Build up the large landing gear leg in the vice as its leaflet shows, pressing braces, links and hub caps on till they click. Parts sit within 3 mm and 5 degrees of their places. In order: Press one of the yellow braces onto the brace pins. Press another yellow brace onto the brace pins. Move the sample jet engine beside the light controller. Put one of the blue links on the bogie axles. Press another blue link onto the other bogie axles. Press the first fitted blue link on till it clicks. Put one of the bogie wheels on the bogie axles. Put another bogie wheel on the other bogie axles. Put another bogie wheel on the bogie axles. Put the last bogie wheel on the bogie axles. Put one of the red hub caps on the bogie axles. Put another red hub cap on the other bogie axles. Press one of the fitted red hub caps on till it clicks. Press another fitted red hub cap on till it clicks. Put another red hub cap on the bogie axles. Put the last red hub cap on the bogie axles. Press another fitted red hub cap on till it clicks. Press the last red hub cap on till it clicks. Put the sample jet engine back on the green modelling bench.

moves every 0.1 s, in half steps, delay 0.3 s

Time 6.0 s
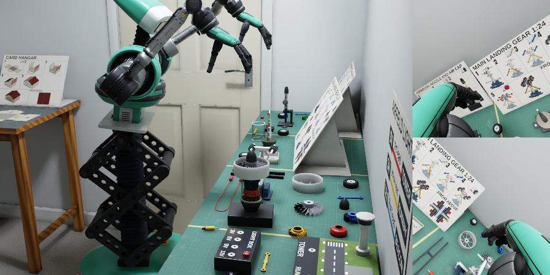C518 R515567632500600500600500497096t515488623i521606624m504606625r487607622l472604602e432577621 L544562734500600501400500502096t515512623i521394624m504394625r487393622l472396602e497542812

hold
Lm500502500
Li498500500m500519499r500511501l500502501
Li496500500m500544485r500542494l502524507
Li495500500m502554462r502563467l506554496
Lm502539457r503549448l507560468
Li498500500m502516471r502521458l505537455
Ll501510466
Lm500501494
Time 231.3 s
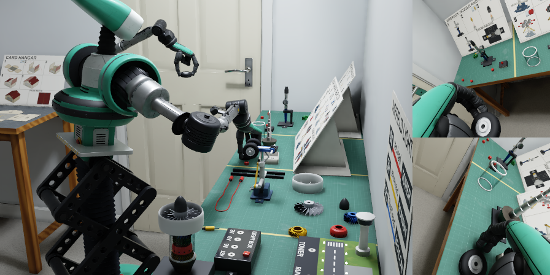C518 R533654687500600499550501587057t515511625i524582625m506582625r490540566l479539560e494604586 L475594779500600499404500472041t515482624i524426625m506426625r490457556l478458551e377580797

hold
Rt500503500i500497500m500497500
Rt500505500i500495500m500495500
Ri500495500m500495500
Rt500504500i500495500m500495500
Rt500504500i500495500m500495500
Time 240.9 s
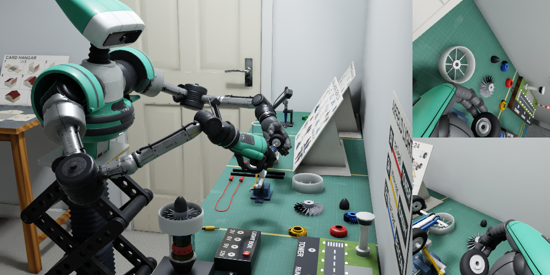C518 R531622568513587548599487498042t515517624i524574626m506573625r490543556l478542551e425612519 L553623617475499403441421516041t514482625i523427625m506426625r490457556l478458551e485609724

R498500499
L497502500
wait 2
L500498500
hold
L498500499497496500500
L495502493493492502500
L491502488492490501500
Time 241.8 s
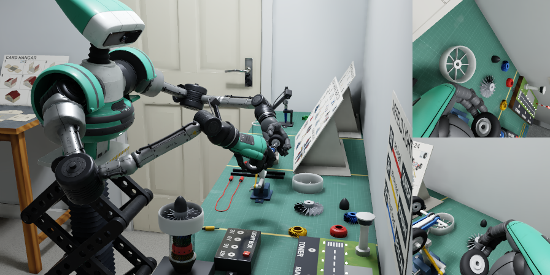C518 R531622568513587548599487498042t515517624i524574626m506573625r490543556l478542551e424612518 L552623617475499403441421516041t514482625i523427625m506426625r490457556l478458551e485609724

L491500483492492501500
L492500484496494502500
hold
hold
L500500500t501485497m500507499
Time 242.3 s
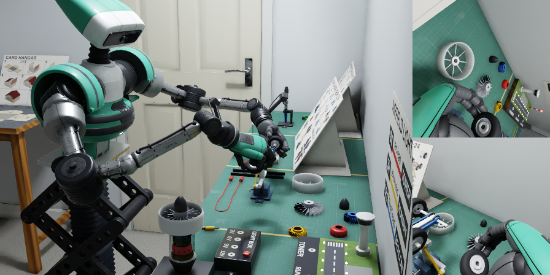C518 R531622568513587548599487498042t515517624i524574626m506573625r490543556l478542551e424612518 L551624614482493402441421517041t514482625i523427625m506426625r490457556l478458551e483611725

hold
L498500496497500500500e502496501
L498500493e501496498
L496500492
L495500491
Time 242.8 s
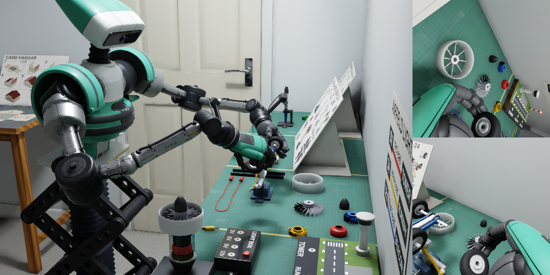C518 R531622568513587548599487498042t515517624i524574626m506573625r490543556l478542551e424612518 L551624614482493402441421516041t514482624i524426625m506426626r490457556l478458551e483611724

L494500488
L497498485
Rt500510499i500494499m499495499 L497500488
L497500490
L497498490
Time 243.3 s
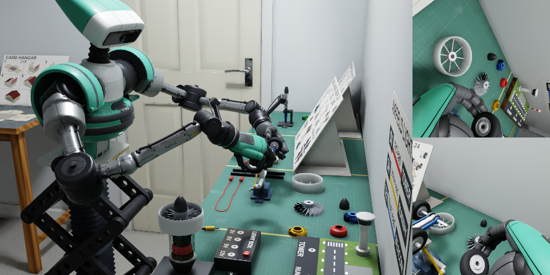C518 R531622568513587548599487498042t515517624i524574626m506573625r490543556l478542551e424612519 L550624611482492402441421517041t514482624i524426625m506426626r490457556l478458551e484611724

L496498489
L497500488
L497500488
L496498489
L496498489
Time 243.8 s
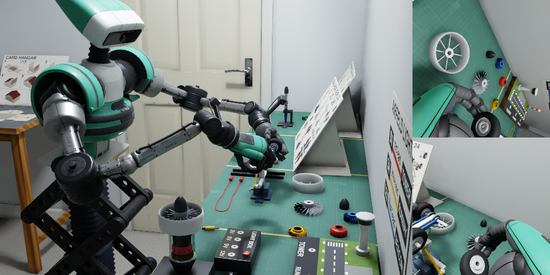C518 R531622568513587548599487498042t515517624i524574626m506572625r490543556l478542551e424612519 L549624608483492402441421517041t514482624i524426625m506426626r490457556l478458551e485611722

hold
L497500495
L500500500
hold
hold
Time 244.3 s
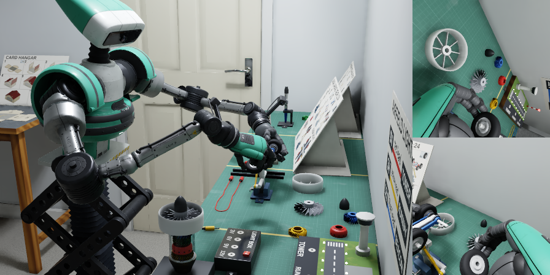C518 R531622568513587548599487498042t515517624i524574626m506572625r490543556l478542551e424612519 L549624606483492402441421517041t514482624i523426625m506426626r490457556l478458551e485611721

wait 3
Lt501493499i500503499m500504499
Lt499500500i500500501m500501500
Lt500501500i500499500m500499500
L498498499t500501500i500498500m500498500
Lt500501500i500498500m500497500
Lt500502500i500497500m500497500
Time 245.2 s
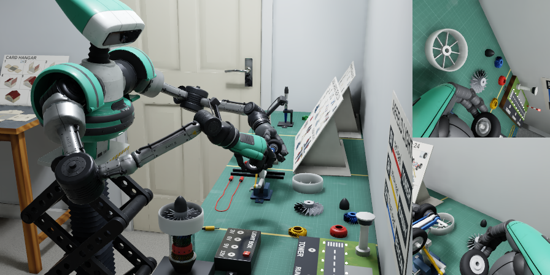C518 R531622568513587548599487498042t515517624i524574626m506572625r490543556l478542551e424612519 L549624606483492402441421517043t514484624i524425626m506426626r490457556l478458551e485611721

Lt500505500i500494500m500493500r500500503l500501503
Lm500495500r500501504
Lm500497499r500503504l501502506
Lt501501500r500502505l500501504
Lt501500500r500501505l500500503
